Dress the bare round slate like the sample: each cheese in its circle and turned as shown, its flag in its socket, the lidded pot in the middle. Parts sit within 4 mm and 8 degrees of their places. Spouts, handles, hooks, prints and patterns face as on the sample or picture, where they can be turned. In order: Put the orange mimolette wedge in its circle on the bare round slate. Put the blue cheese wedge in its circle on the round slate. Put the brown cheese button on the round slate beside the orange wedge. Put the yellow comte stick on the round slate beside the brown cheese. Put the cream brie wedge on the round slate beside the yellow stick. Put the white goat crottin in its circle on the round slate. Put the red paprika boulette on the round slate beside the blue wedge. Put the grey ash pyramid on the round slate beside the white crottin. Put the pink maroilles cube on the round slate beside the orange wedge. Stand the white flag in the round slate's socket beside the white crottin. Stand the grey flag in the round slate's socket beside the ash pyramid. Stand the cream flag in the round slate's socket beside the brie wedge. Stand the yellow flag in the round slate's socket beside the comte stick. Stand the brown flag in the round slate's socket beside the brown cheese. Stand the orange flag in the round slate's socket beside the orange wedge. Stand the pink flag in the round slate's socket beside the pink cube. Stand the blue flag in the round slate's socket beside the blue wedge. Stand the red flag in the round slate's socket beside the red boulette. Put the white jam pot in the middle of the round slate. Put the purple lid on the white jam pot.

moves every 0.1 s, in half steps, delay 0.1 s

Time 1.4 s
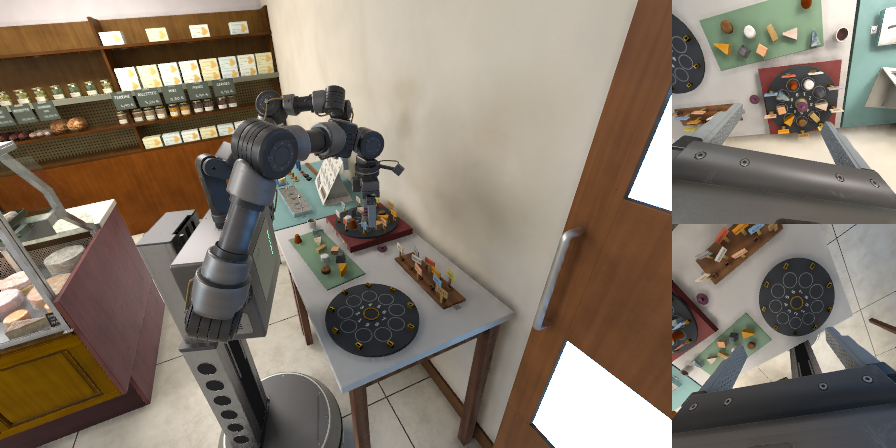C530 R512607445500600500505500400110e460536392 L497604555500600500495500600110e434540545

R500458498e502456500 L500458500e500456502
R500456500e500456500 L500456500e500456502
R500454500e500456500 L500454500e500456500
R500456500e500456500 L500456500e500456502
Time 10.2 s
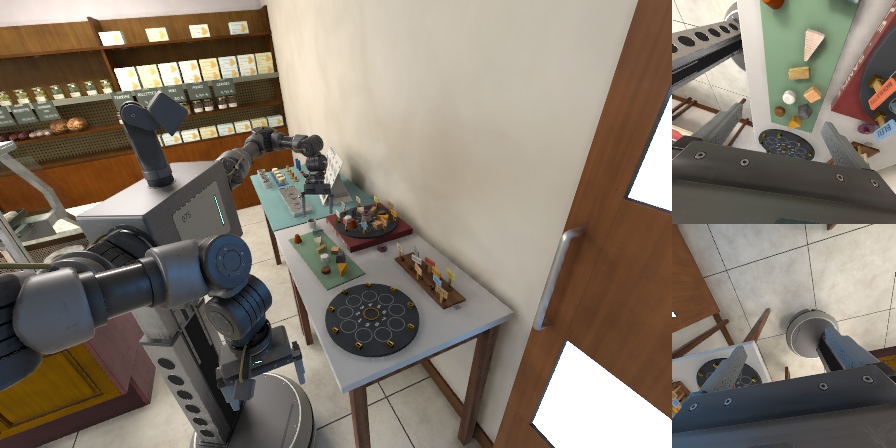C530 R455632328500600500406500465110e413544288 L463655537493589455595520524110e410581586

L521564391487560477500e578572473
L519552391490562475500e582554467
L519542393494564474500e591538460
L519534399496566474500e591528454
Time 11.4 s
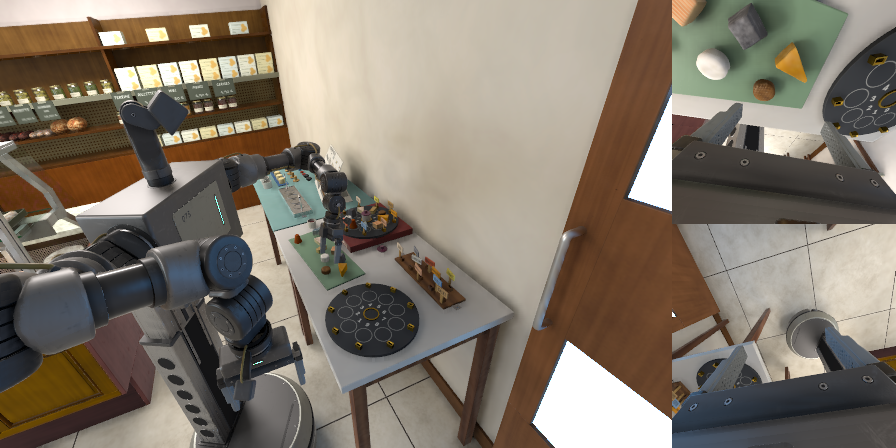C530 R455632328500600500406500465110e413544288 L474676488483594472545482413110e459593560

Re502498500 L526492500515544481500e541446453
L526492508515540483500e533450456
L523490512517534483500e529450458
R500498500 L523488514515530485500e522452463
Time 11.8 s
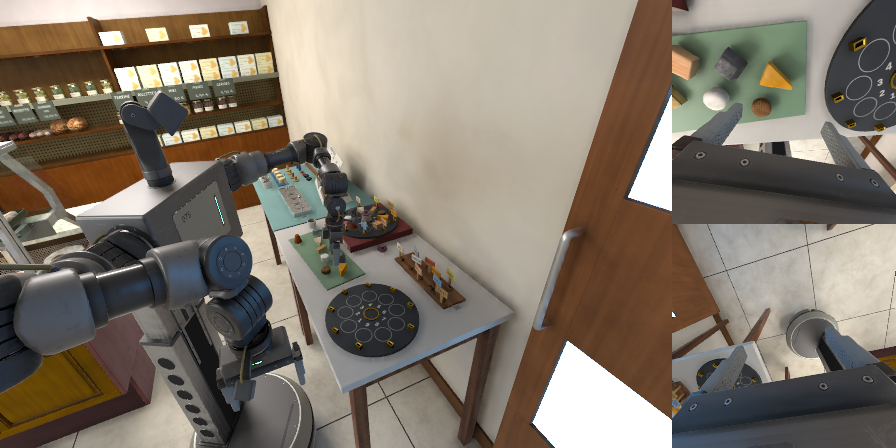C530 R455632328500600500406500465110e413544288 L480675488492599488510489401110e469580548

L521488511513524489500e516464471
L517490511511520491500e512470477
L513492511511514493500e509476483
L509494509506510494500e507480484
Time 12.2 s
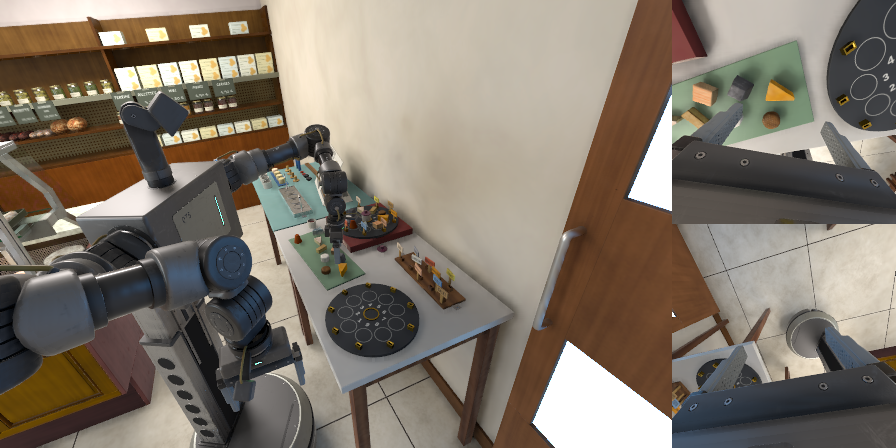C530 R455632328500600500406500465110e413544288 L484673490498600497494497400110e471575544

L506498504
L502498502
hold
hold
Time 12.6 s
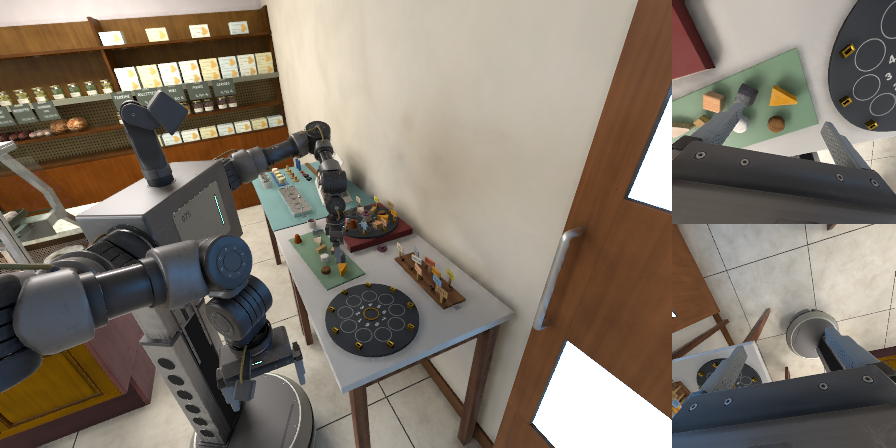C530 R455632328500600500406500465110e413544288 L485672491500600500490500401110e472572542

hold
L500512500502500500460
L500526500502500500460
L498546500500502500460
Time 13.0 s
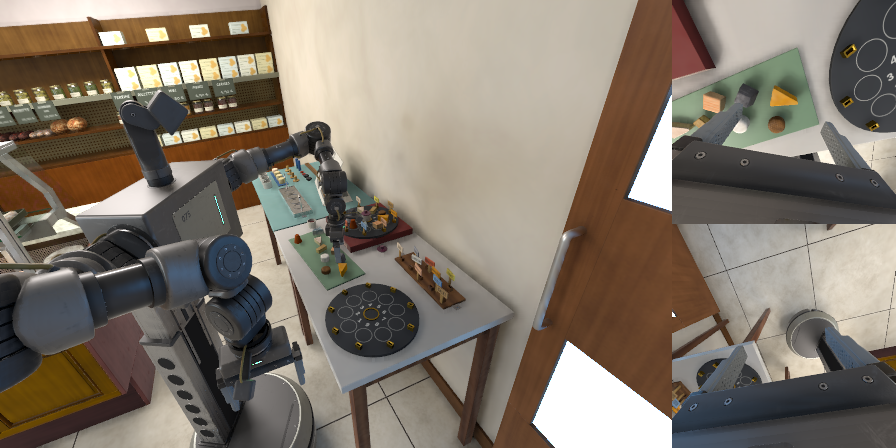C530 R455632328500600500406500465110e413544288 L485673491500600500490500401110e472572542

L500558500
L500554500500500500500
L500540502500500500464
L498526500
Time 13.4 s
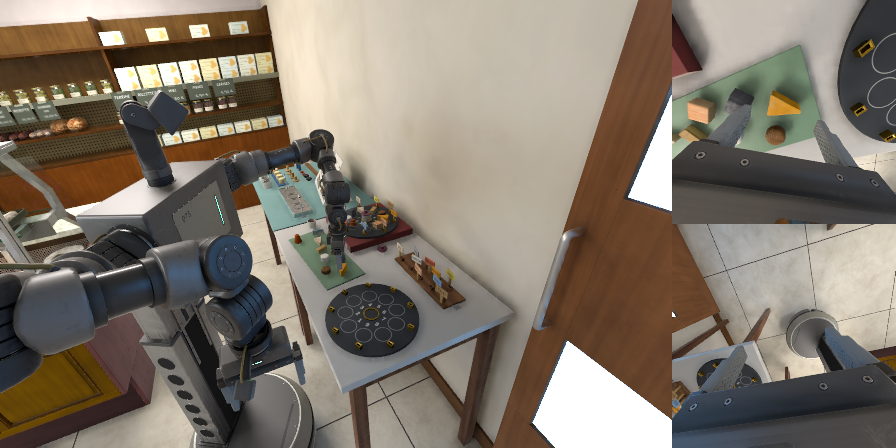C530 R455632328500600500406500465110e413544288 L485684491499600500489500401073e474581540

L498518500
L500510500
L500506500
hold
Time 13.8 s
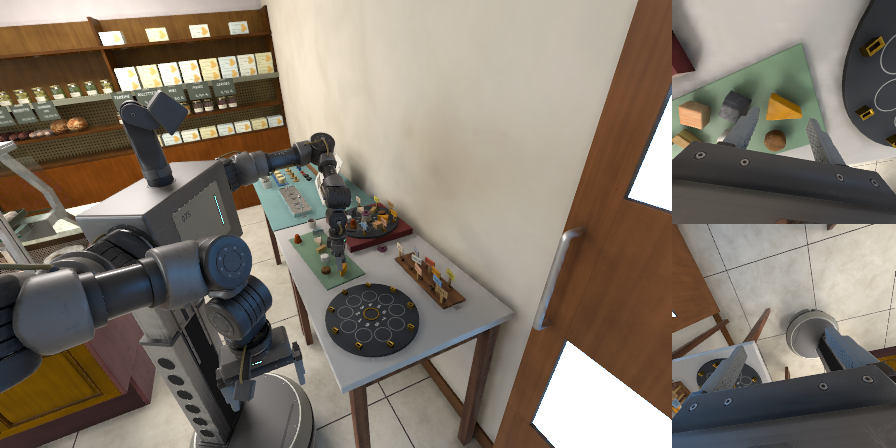C530 R455632328500600500406500465110e413544288 L485687491500600500489500401066e474583540

hold
hold
L502506498500498500500
L504516498500496500500
L504532498
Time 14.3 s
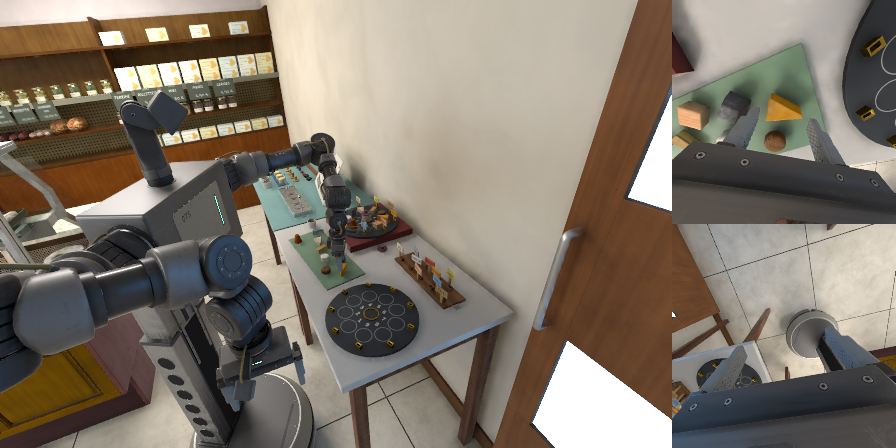C530 R455632328500600500406500465110e413544288 L485688491500600500490500401066e475584540

L502542500e500540498
L502538500e498542500
L500526502
L500512500500500498500
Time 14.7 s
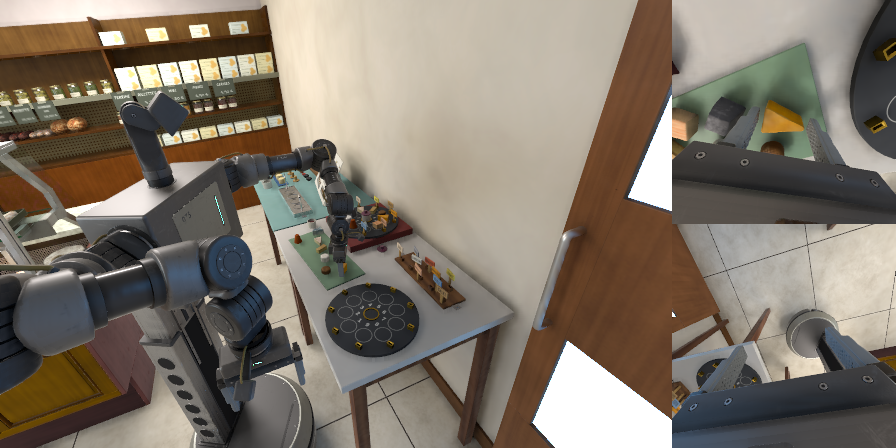C530 R455632328500600500406500465110e413544288 L486695491499600500491500400066e475590539

L498506500
hold
hold
hold
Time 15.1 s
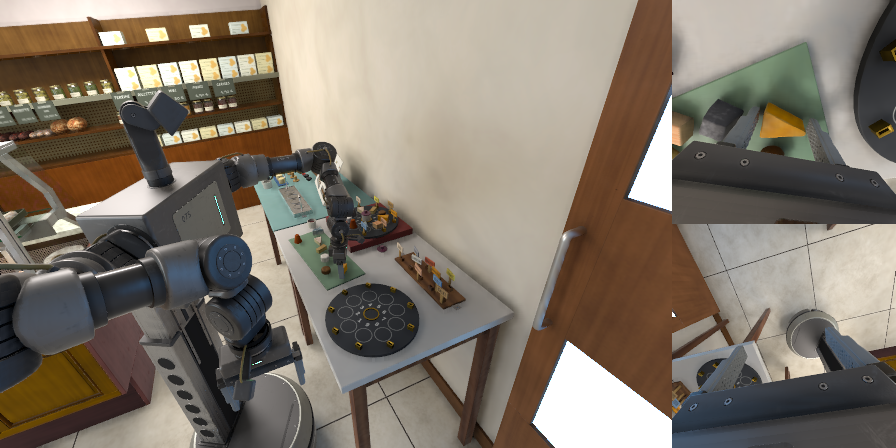C530 R455632328500600500406500465110e413544288 L486696491500600500491500400066e475591539

L500500500500500500497
hold
L500500500500500500496
hold
L500498500500500500497
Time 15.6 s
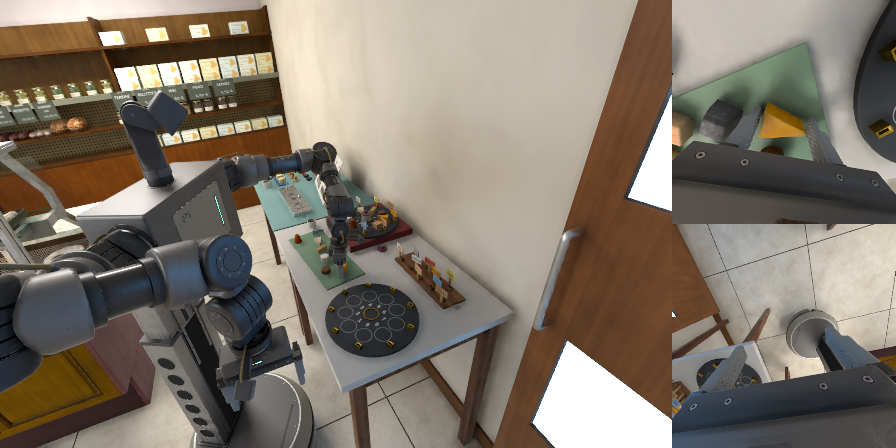C530 R455632328500600500406500465110e413544288 L486697491500600500491500400062e475591539

hold
L500500500500500500497
hold
L500500500500500500497
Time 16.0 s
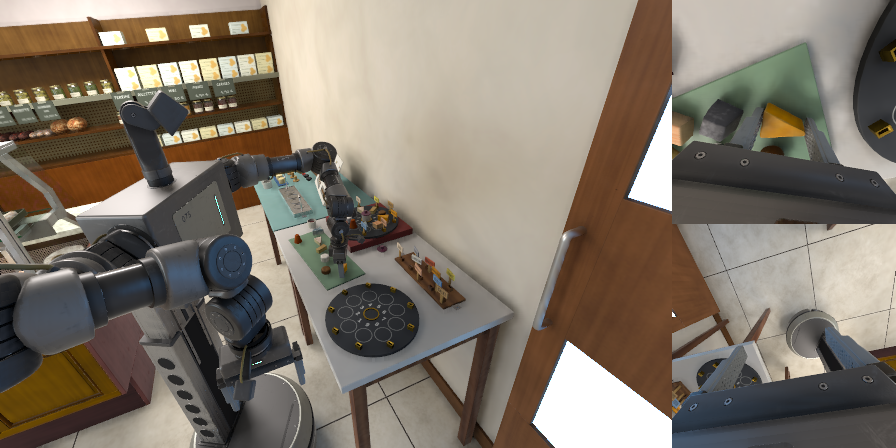C530 R455632328500600500406500465110e413544288 L486696491500600500491500400056e475591539

hold
L500500500500500500497
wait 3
L500484500
L504466494500502500500
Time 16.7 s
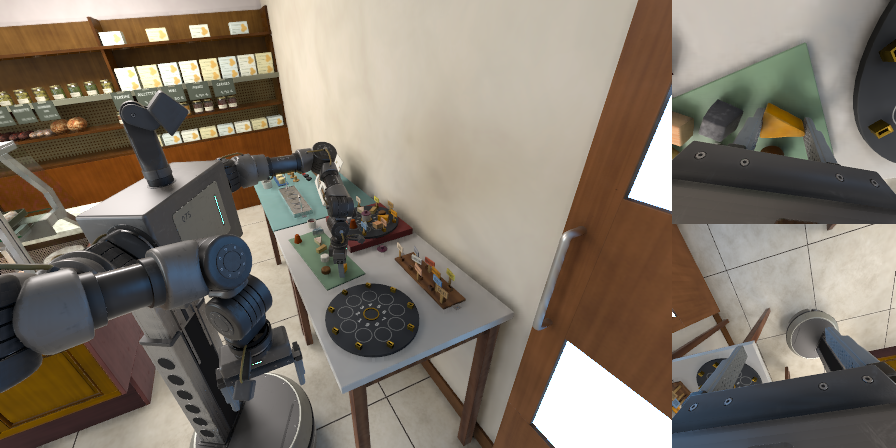C530 R455632328500600500406500465110e413544288 L486696491500600500491500400052e475591539

L526450468500512500500
L550448437500524500500
L570462410500542500500
L581480399500560500500
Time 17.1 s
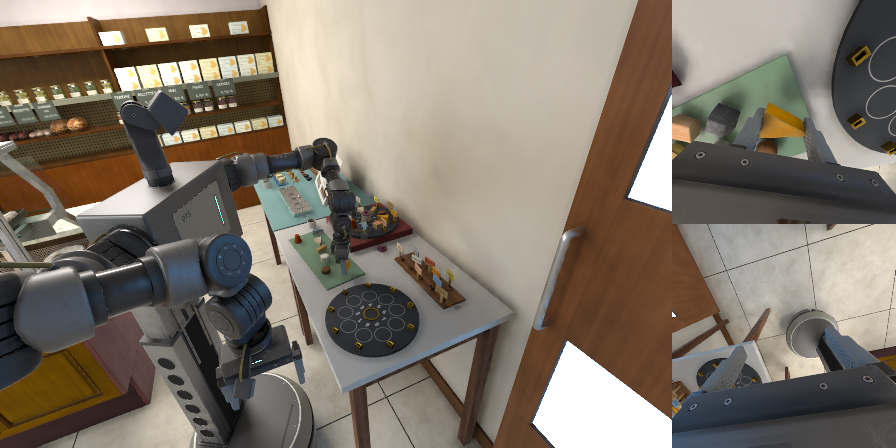C530 R455632328500600500406500465110e413544288 L492687483500600500480500402052e480585530

L579492403500572500500e537482388
L572496413500576500500
L565498420500578500500
L561498422500578500500
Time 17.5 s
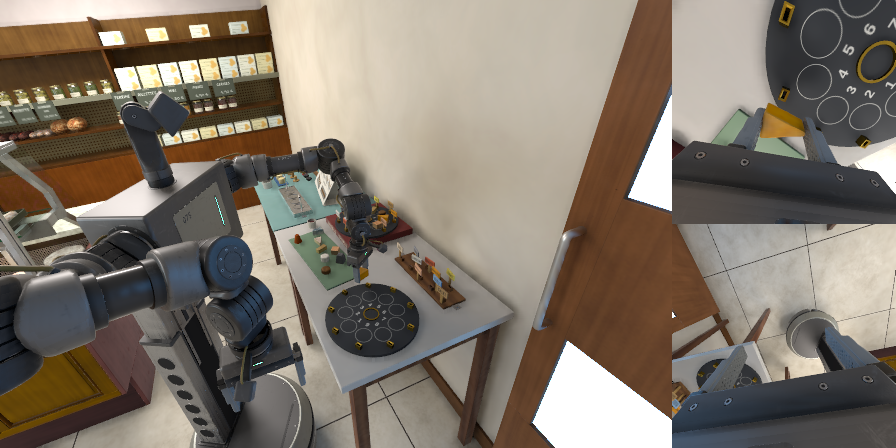C530 R455632328500600500406500465110e413544288 L506686466500600500441500419052e485583513

L568500416500578500500
L576500405500576498500
L579510403500564498500e495532363
L574516409500550498500e483552361
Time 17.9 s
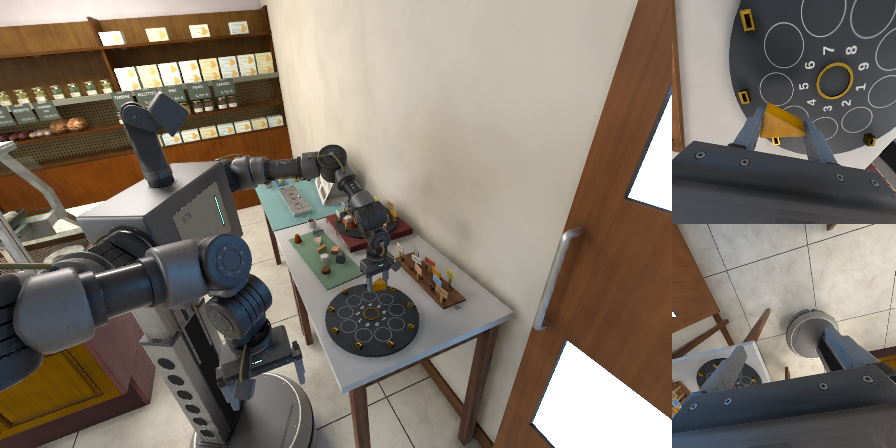C530 R455632328500600500406500465110e413544288 L519686450499600501408500460052e487583490

L553524433500530500500e475558386
L531528462500514498500e479554424
L513526489500504498500e486542467
L504518500e493528487
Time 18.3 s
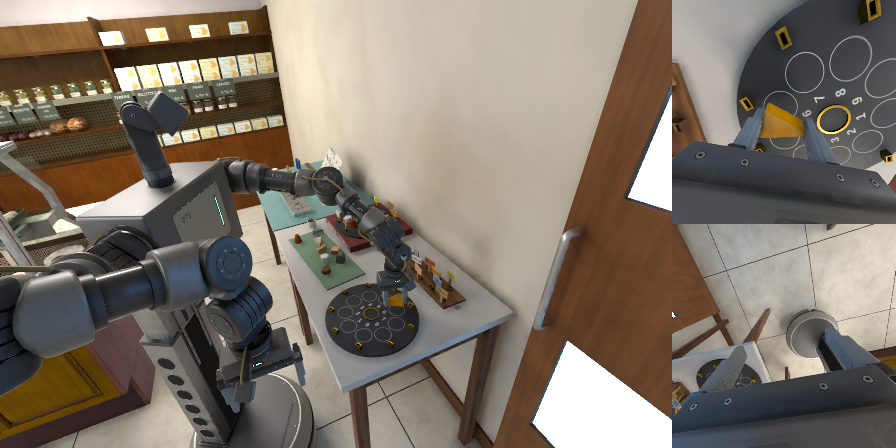C530 R455633327500600500406500465110e413544288 L530690435500600501401500484052e483593467

L502512502
L500508500
L500504500
hold
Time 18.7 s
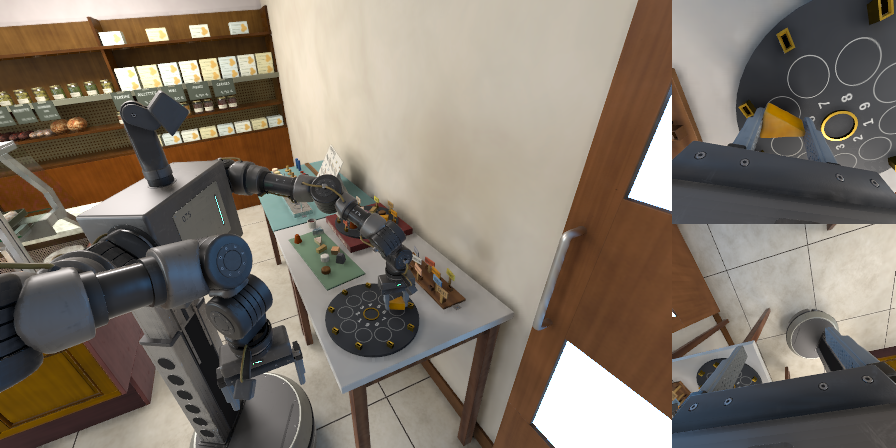C530 R455632328500600500406500465110e413544288 L531693435500600501401500484052e482597465

hold
hold
hold
L500504500
